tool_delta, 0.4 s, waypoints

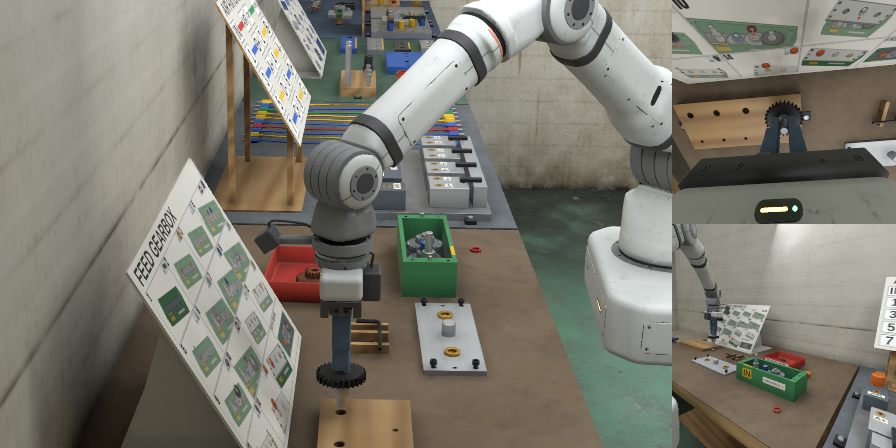R 13 581 1206, 0 100 0, 3 0 100, 11. Base. Camera 672, 0 33 95, 100 -1 0

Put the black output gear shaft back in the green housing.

R470637458499500500489 B500500500
